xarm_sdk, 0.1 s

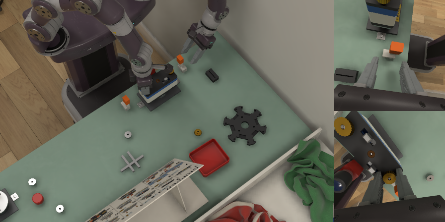R 343 -2 111, 0 0 -100, 90 -44 0, 30. L 308 221 60, 1 -54 -84, -100 -1 0, 46. Base. Camera 1168 -433 1833, -37 23 -90, 58 81 -3
right.set_servo_cartesian([343.3, -1.5, 111.1, -179.9, 0.2, 63.8])
right.set_gripper_position(267)
left.set_servo_cartesian([308.5, 221.5, 59.8, -179.7, -32.9, -89.3])
left.set_gripper_position(417)
base.move(0.0, 0.0, 0.0)

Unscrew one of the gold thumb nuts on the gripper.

right.set_servo_cartesian([343.5, -2.1, 110.3, -179.9, 0.3, 45.3])
left.set_servo_cartesian([308.5, 221.3, 59.8, -179.7, -32.8, -89.3])
